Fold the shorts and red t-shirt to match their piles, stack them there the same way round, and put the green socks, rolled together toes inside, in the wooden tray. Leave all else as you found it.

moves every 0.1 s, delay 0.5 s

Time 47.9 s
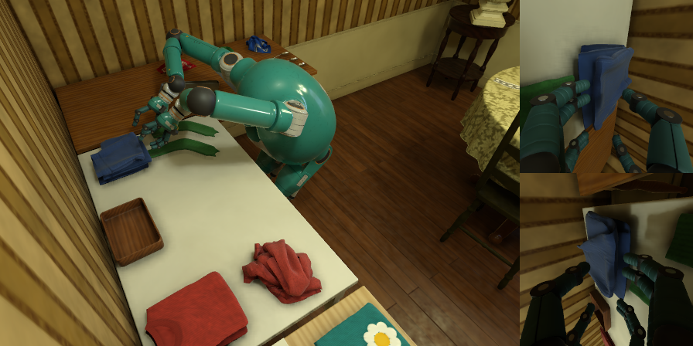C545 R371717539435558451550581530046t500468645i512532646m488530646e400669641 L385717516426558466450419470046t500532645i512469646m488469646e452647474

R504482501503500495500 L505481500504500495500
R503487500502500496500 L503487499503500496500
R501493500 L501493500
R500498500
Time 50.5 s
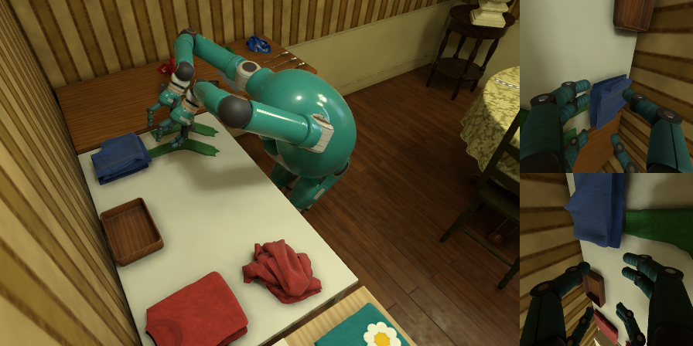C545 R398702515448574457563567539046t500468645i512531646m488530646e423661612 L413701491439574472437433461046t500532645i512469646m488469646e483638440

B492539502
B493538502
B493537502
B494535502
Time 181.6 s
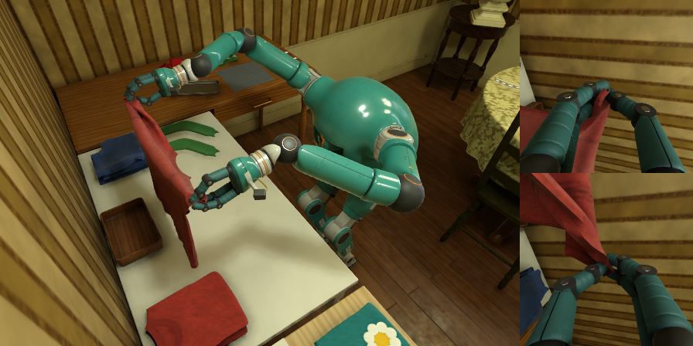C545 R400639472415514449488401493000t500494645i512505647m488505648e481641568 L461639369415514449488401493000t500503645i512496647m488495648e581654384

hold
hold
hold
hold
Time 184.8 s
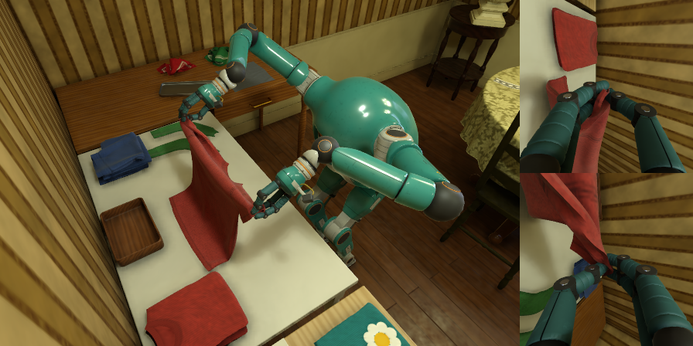C545 R433675492425548455459412475000t500494645i512505647m488505648e484647593 L495675389425548455459412475000t500503645i512496647m488495648e604657379

R522519514505500491500 L522520513506500491500
R522519514505500491500 L522519514506500491500
R522519514506500490500 L522519513506500490500
R521519513506500490500 L522519513506500490500
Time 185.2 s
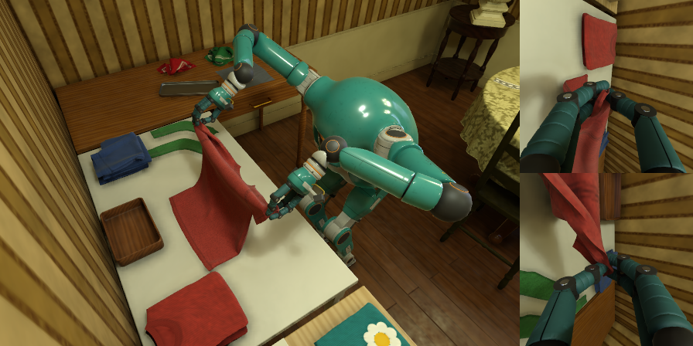C545 R443683498431559459450419469000t500494645i512505647m488505648e485649597 L505683395431559459449419469000t500503645i512496647m488495648e609658380

R521519513506500491500 L521519513506500491500
R522519514506500491500 L521519514506500491500
R521518513506500491500 L521518513505500491500
R517515511505500492500 L517515510504500492500
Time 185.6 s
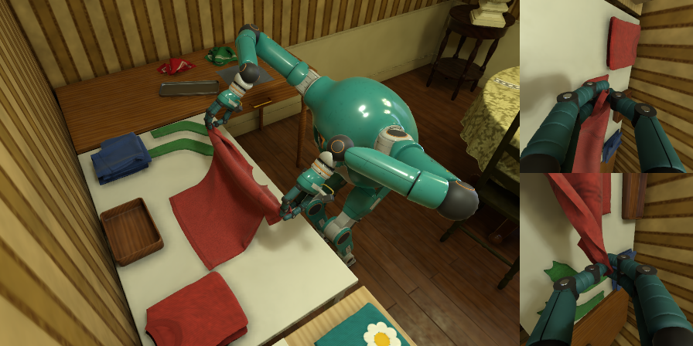C545 R453692504440571464439429463000t500494645i512505647m488505648e486650600 L515692401440571464439430463000t500503645i512496647m488495648e612657380

R512510507503500494500 L512511507503500494500
R507505504502500496500 L506506504502500497500
Lm500526485
R500500500 L500500500501500499500
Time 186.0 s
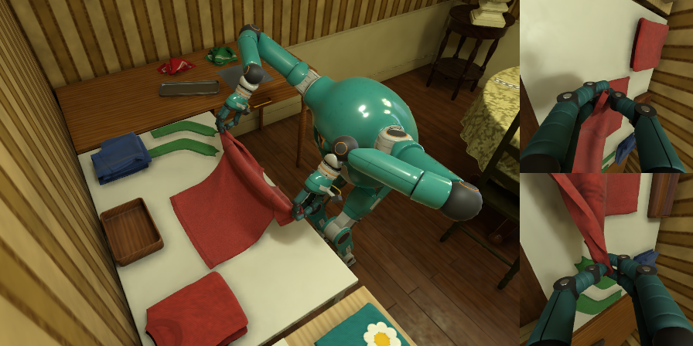C545 R462701510450581470431442458000t500494645i512505647m488505648e487651602 L524701407450581470431442458000t500503645i512496647m488495648e615658380

hold
L500499500
hold
hold
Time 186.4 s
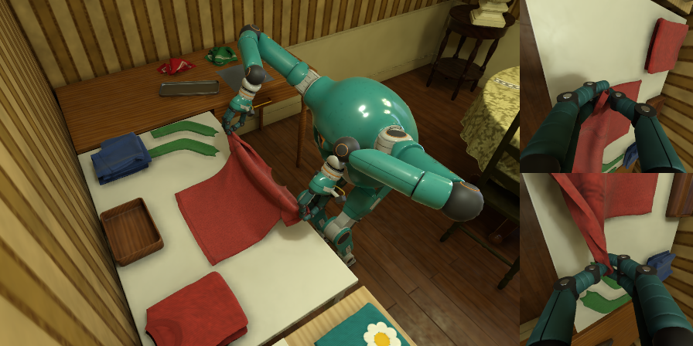C545 R466704512455585473427447456000t500494645i512505647m488505648e487652602 L528704409454584473428446456000t500503645i512496647m488495648e615658380

hold
hold
hold
hold
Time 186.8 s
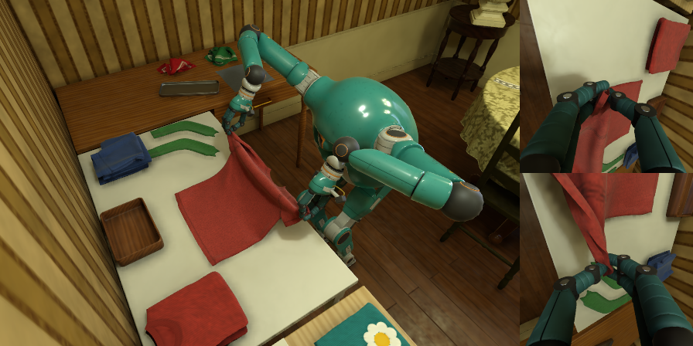C545 R466704512455585473427447456000t500494645i512505647m488505648e487652602 L528704409455585473427447456000t500503645i512496647m488495648e615658380

hold
hold
hold
hold
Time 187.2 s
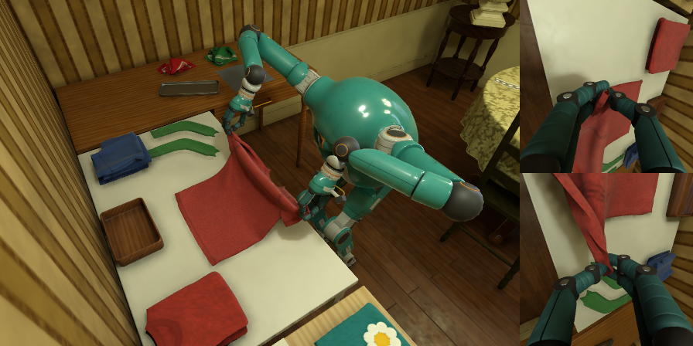C545 R466704512455585473427447456000t500494645i512505647m488505648e487652602 L528704409455585473427447456000t500503645i512496647m488495648e615658380

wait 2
R503505502501500498500 L504506502501500498500
R507511505503500496500 L508512504502500496500
R509518507504500494500 L510517505503500494500
R510522508504500493500 L510522505504500493500
R509524507504500493500 L509525505505500493500
R508524505503500494500 L508524504504500494500
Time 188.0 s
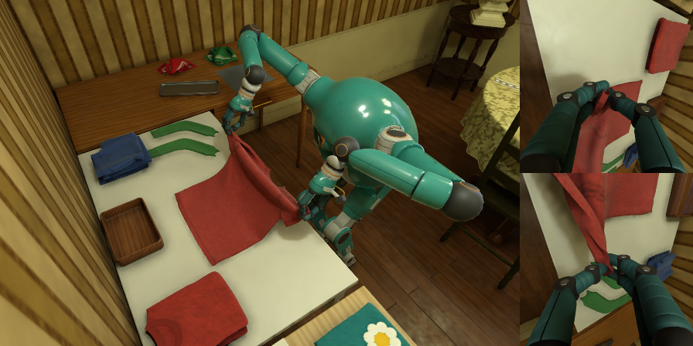C545 R466705512456586473427448456000t500494645i512505647m488505648e487652602 L528705409456586473427448456000t500503645i512496647m488495648e615658380

R506521504503500496500e495505497 L506521503503500495500e496512496
R504517503502500497500 L504517502e496520494
R503515502502500497500 L503515501501500498500e496523494
R503516501501500497500 L503516501501500497500e496522494
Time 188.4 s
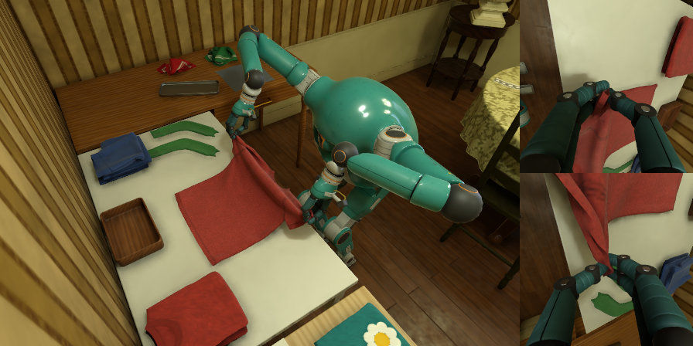C545 R470714515464591478422458453000t500494645i512505647m488505648e486652602 L533714411464591478422458453000t500503645i512496647m488495648e615660380

R503521502502500497500 L503521502502500496500e495524494
R503523502502500497500 L503524502502500496500e496522495
R503519502501500497500 L503520502e496515498
R502513501501500498500 L502513501501500499500e499511499
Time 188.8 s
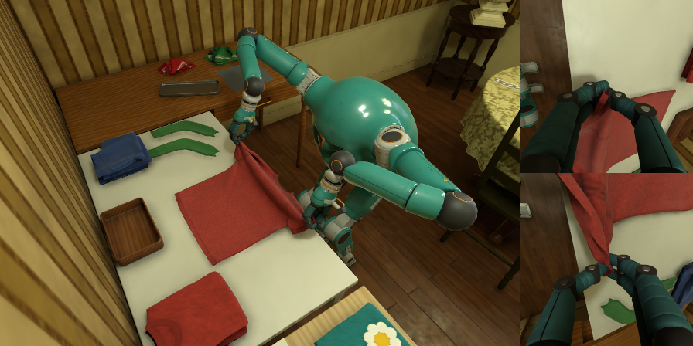C545 R472722517469593481420464452000t500494645i512505647m488505648e485654601 L535722412469593481420463452000t500503645i512496647m488495648e613667378

R501506501 L501506501e501506499
Le500501500
hold
hold
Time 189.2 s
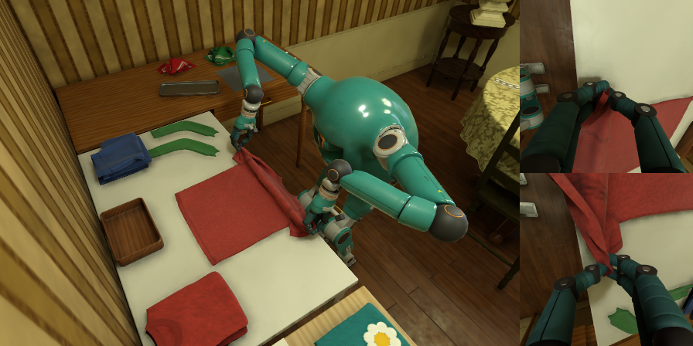C545 R474731517473595484419468451000t500494645i512505647m488505648e483655598 L536731413473595484419468451000t500503645i512496647m488495648e611675376

hold
hold
hold
Rt500527483i500478488m500477487 Lt500473482i500523487m500524486
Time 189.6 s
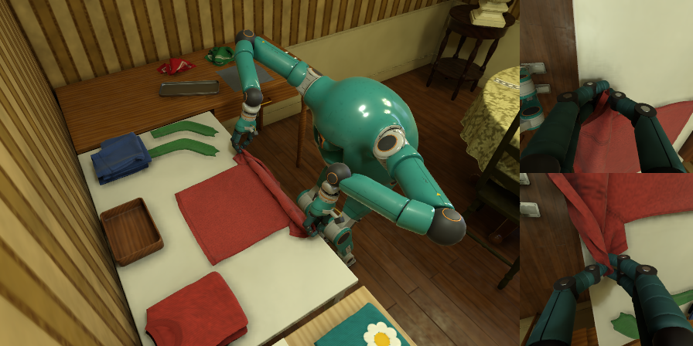C545 R474733517474595484419469451000t500494645i512505647m488505648e483655598 L536733413473595484419469451000t500503645i512496647m488495648e611677376

Rt500511492i500492494m500491493 L500499499t500489492i500508494m500509493
R499499500t500489499i500512499m500512498 Lt500513499i500487499m500488498
Rt500477500i500522499m500521499 Lt500525500i500479499m500479499
Rt500475502i500523500m500524500 Lt500528501i500475500m500476500
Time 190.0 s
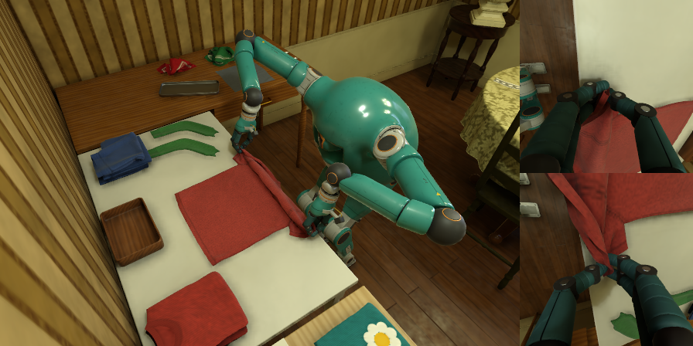C545 R474732517473595484419469451000t500494645i512505647m488505648e483655598 L536733413473595484419469451000t500503645i512496647m488495648e611677376

Rm500516501 Lt500518501i500483501m500483501
Rt500494500i500506500m500507500 Lt500506500i500492500m500493500
Rm500501500 Li500499500m500499500
Rt500501500
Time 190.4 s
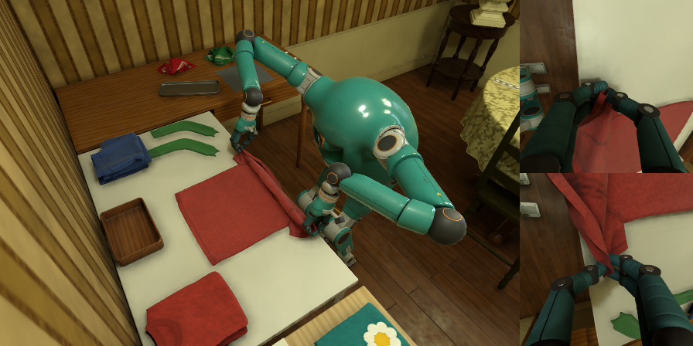C545 R474732517474595484419469451011t500486644i512514646m488513646e483655598 L536732413473595484419469451009t500513644i512487646m488487646e611677376

R500500501t500501500
L500499500
hold
R500499500 L501499499
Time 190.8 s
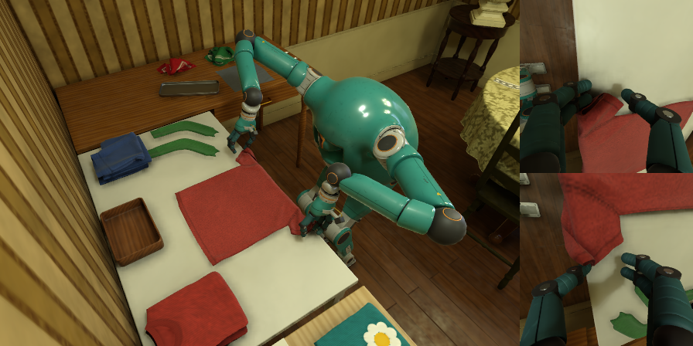C545 R474732517474595484419469451042t500470645i512529646m488529646e483655598 L536732413473595484419469451042t500530645i512471646m488471646e611677376

hold
R499496502 L501496498500500499500
R497488504501500498500 L503489495501500498500
R495479505502500497500 L503479494502501497500
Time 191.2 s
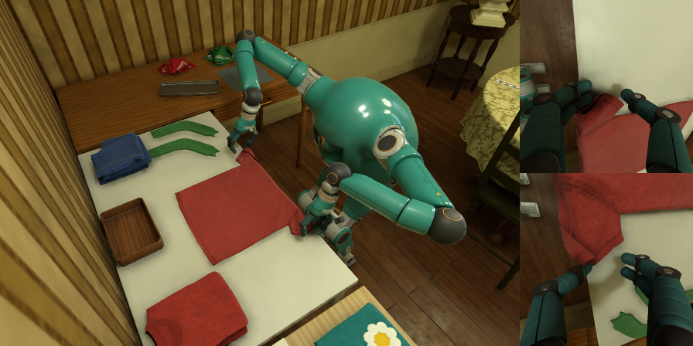C545 R474732518474595484419469451041t500470645i512529646m488529646e483655598 L536732413473595484419469451041t500530645i512472646m488472646e611677376

R496471504503499497500 L501470496502502496500
R494466500503497497500 L496465496502503496500
R489466495503494496500 L489465496501505496500
R484468490503493497500 L482468494501507496500
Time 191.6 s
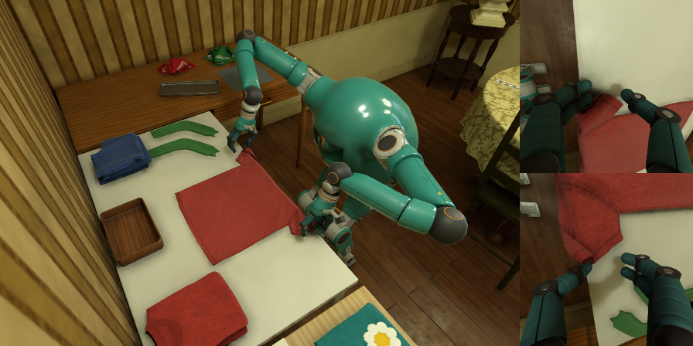C545 R473730519475595485418470451041t500471645i512529646m488528646e484655600 L537730412475596485418470450041t500530645i512472646m488472646e612675376

R481469488503494498500 L477469493500507496500
R480470487503495498500 L476470493500505497500e467497501
R479471487503495498500 L476471494500505497500e472491502
R481474488502495499500e496492482 L478474494500504498500e476486504
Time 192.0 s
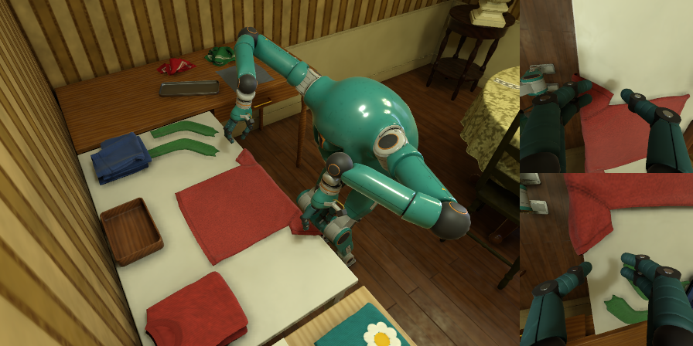C545 R470716519480597487419476446041t500471645i512529646m488528646e485653601 L536716410480597488414476454041t500529645i512472646m488472646e609672376

R485480491501497500500 L482480496500503499500e483484505
R490487494501498500500 L488487497500502499500e490487504
R495493497 L495493499
hold
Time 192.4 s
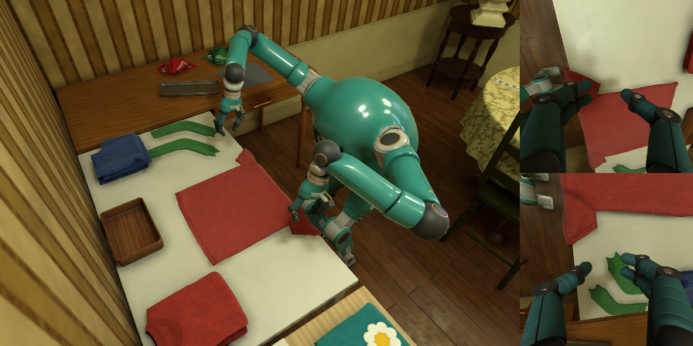C545 R462702514484598490424482438041t500471645i512529646m488528646e484647593 L526702407484598491409482462041t500529645i512472646m488472646e596671377

L500500500
hold
hold
hold
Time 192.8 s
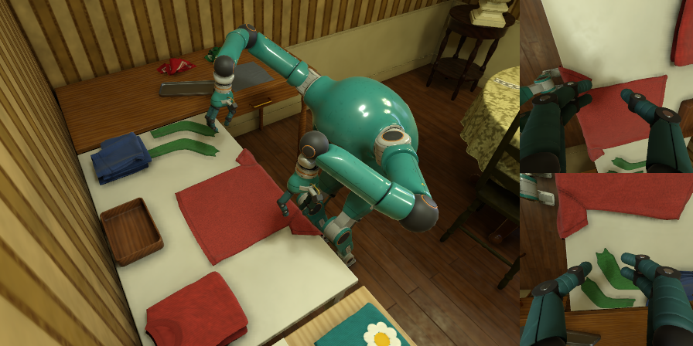C545 R457696511485598491426483435041t500471645i512529646m488528646e483646588 L520696406486599491408484465041t500529645i512472646m488472646e591666378

hold
hold
hold
hold
hold
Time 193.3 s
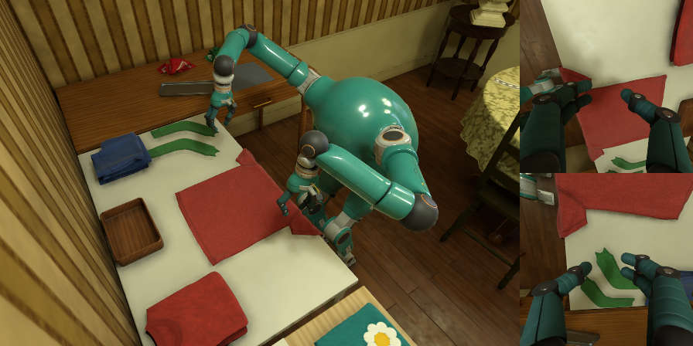C545 R457696511485598491426483435041t500471645i512529646m488528646e483646588 L520696406485599491408483465041t500529645i512472646m488472646e591666378

R501500499499501499500
R503500499497502498500
R504500498496503497500e503498505
R506499497494504495500e504498506
R507498496493505494500e504498507
R508497496492506494500e505499509
R509496494490507493500e505499510
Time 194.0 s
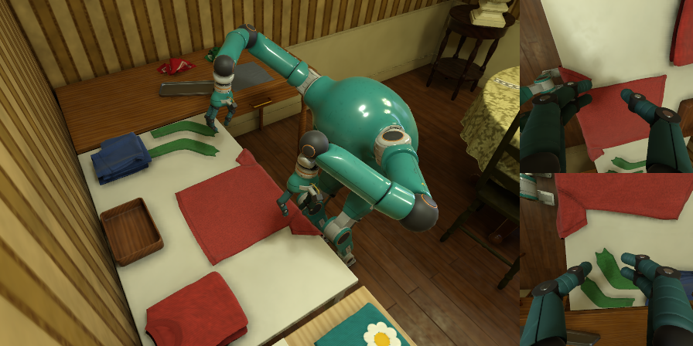C545 R458696511486598490425483436041t500471645i512529646m488528646e483646589 L520696406485599491408483465041t500529645i512472646m488472646e591666378

R510495493488509491500e505501512
R511493491487510489500e506501513
R511492490486511487500e506502513
R511489489484513486500e506504515
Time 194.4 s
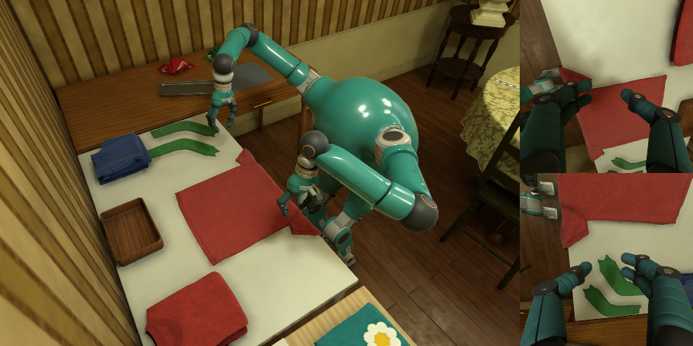C545 R460696509492598482420483443041t500471645i512529646m488528646e485645592 L520696406485599491408483465041t500529645i512472646m488472646e591666378

R511486487483514485500e506505516
R510483486482515483500e506507516
R508479486481516480500e506508516
R505476485479517478500e505511517
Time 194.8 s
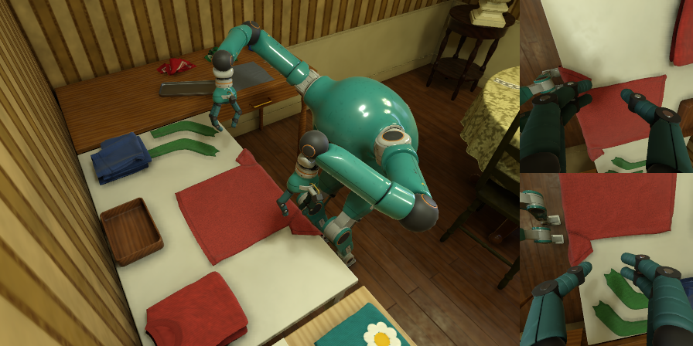C545 R465693505502593465411486457041t500471645i512529646m488528646e487646597 L520696406485599491408483465041t500529645i512472646m488472646e591666378

R502472485478518476500e504512516
R499470487478518474500e503515516
R495468488479518472500e501517514
R490468489479518469500e499519512
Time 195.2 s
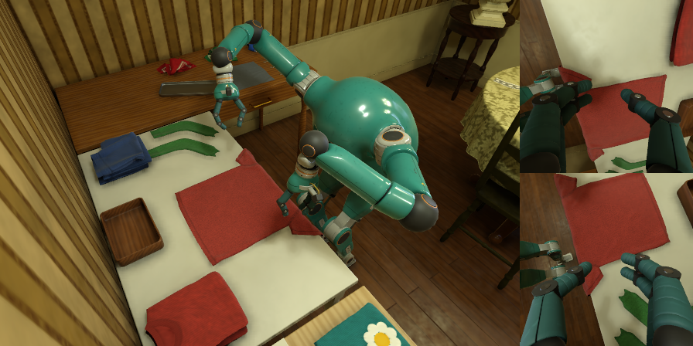C545 R470686499513579440402500479041t500471645i512529646m488528646e490648604 L520696406485599491408483465041t500529645i512472646m488472646e591666378

R486469491479518466500e498521510
R481471493479518464500e496521508
R477475494480517462500e494523506
R474481495482516460500e492523502
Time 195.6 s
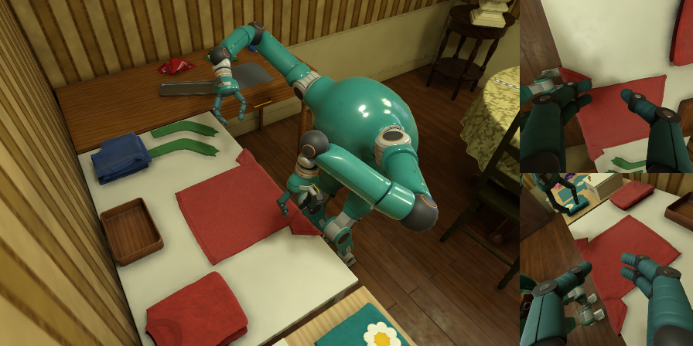C545 R470673493518548414406533500041t500471645i512529646m488528646e491654611 L520696406485599491408483465041t500529645i512472646m488472646e591666378

R472487494484514458500
R471498493486513456500
R473506490489511456500
R477517486492510455500
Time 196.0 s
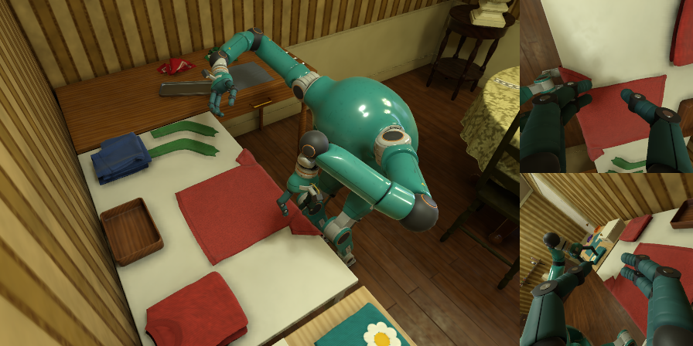C545 R463659489508511401436577503041t500471645i512529646m488528646e490663614 L520696406485599491408483465041t500529645i512472646m488472646e591666378

R483524482495509454500
R490533479499507452500e485510485
R499539478502507449500e485510482
R510544479505507446500e485507481 Le500500500
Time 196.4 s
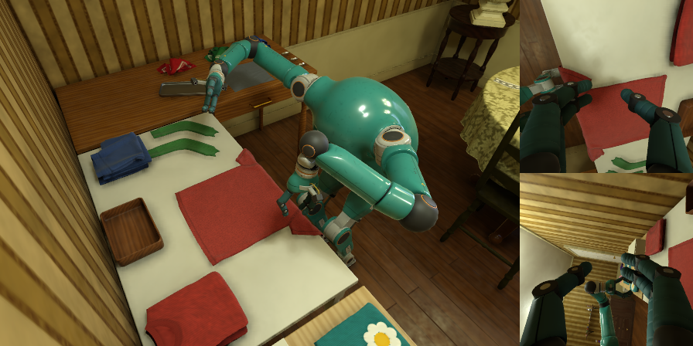C545 R450655487488489401494599489041t500471645i512529646m488528646e485673612 L520696406485599491408483465041t500529645i512472646m488472646e591666378

R519545483508508446500e487502481 Le500501500
R525543490511510448500e489498482 Le500500500
R526541498514513451500e490496483 Le500500500
R522537506516515455500e492494485 Le500500500
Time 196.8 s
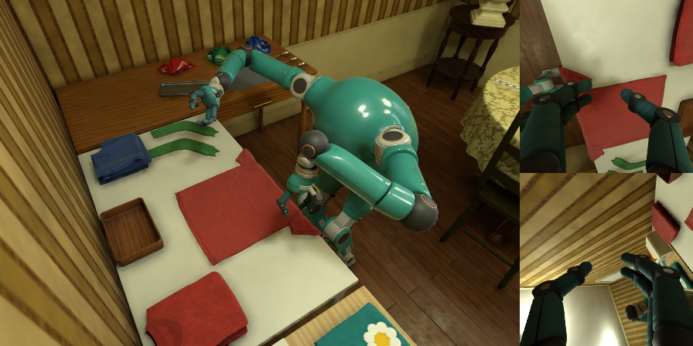C545 R444667479470498404559578480041t500471645i512529646m488528646e478678605 L520696406485599491408483465041t500529645i512472646m488472646e591665378

R518535513518517460500e493494486 Le500500500
R510529518519518466500e494492487 Le501499500
R502525521520519472500e495490487
R493521524521520477500e495488487
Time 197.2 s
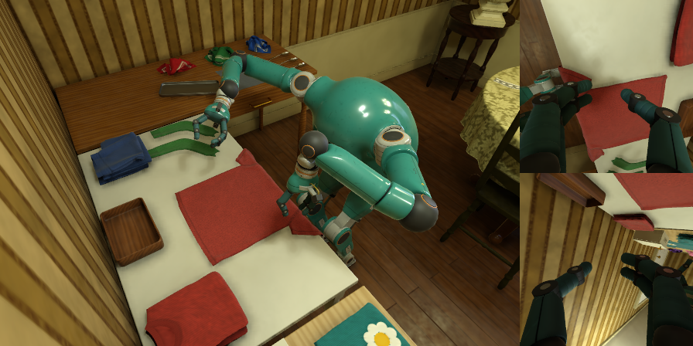C545 R452686472470533411595516474041t500471645i512529646m488528646e473678598 L520696406485599491408483465041t500529645i512472646m488472646e591666378

R486515527521520481500e495489485
R482510527520518485500e496488486
R480507526519516488500e497487488
R480502526517515490500e498486488
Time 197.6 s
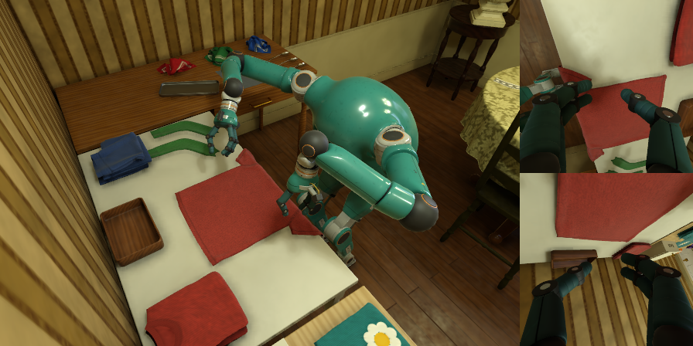C545 R459702479479569431582474449041t500471645i512529646m488528646e470675592 L520696406485599491408483465041t500529645i512472646m488472646e591666378

R482499525515514492500e499486490
R484497524514512493500e500488493
R487495522512511493500e500488492
R490494519510510494500e500490493
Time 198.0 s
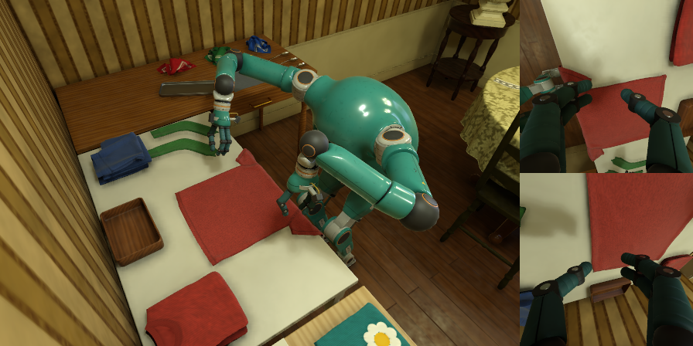C545 R453708491485590460555474421041t500471645i512529646m488528646e469669587 L520697406485599491408483465041t500529645i512472646m488472646e591666378

R492494517509508496500e500493495
R493495515508507496500e501493497
R495494512506506497500e501493497
R497495510505505498500e501494498
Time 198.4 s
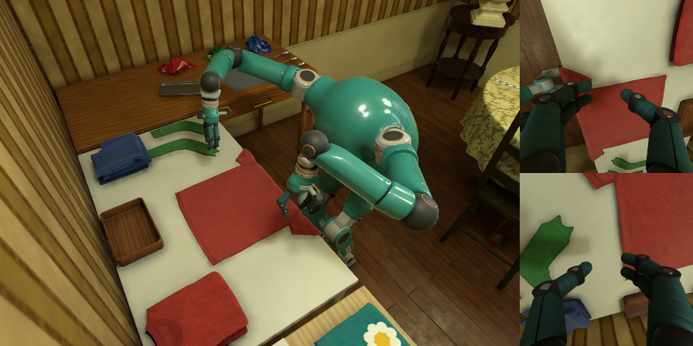C545 R446708502492598483536487408041t500471645i512529646m488528646e469664583 L520696406485599491408483465041t500529645i512472646m488472646e591666378

R498497507503503498500
R498497504502502498500
hold
R500500500
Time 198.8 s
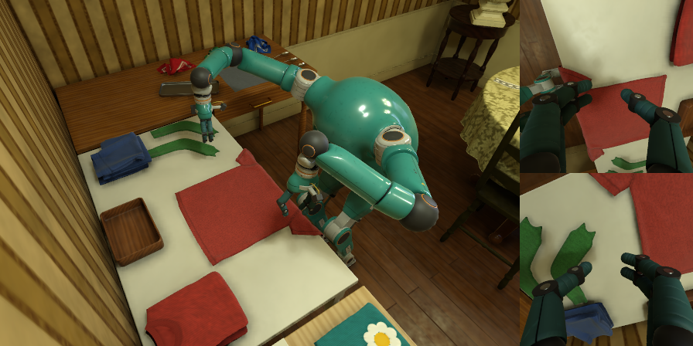C545 R443705510498600496523496403041t500471645i512529646m488528646e469660582 L520696406485599491408483465041t500529645i512472646m488472646e591666378

hold
hold
hold
B504498506
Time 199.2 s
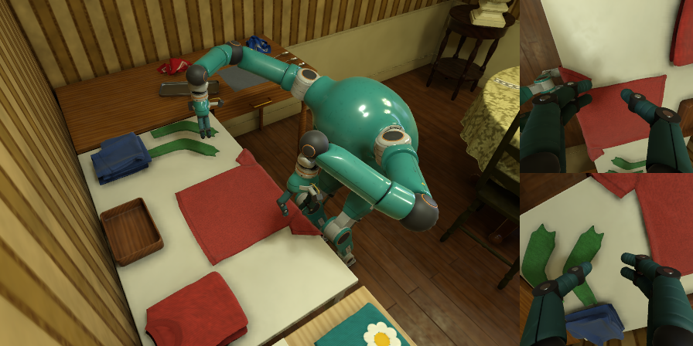C545 R442704513500600500519500402041t500471645i512529646m488528646e469660581 L520696406485599491408483465041t500529645i512472646m488472646e591666378

B511493520
B521487537
B530481551
B536478562
B538477566
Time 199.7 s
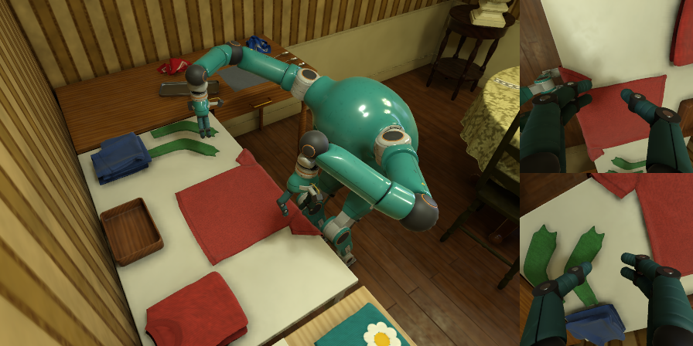C545 R442704512500600500519500402041t500471645i512529646m488528646e468660580 L521696406485599491408483465041t500529645i512472646m488472646e591666378

B537478564
B532481555
B525485544
B515490528
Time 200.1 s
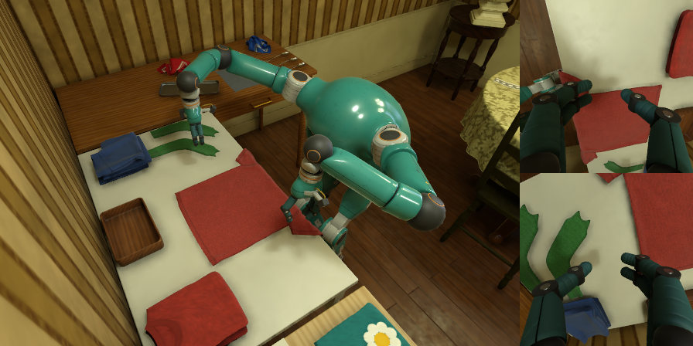C545 R433704494500600500531500405041t500471645i512529646m488528646e447660561 L523696398486598489413483454041t500529645i512472646m488472646e598666379

hold
hold
hold
hold
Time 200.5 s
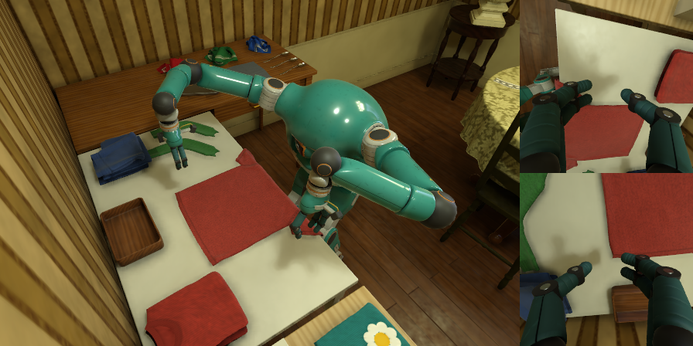C545 R422704464501600500547500412041t500471645i512529646m488528646e425660535 L528696386489599487423483439041t500529645i512472646m488472646e605666381

hold
hold
hold
R501503500 L492502502500504500500
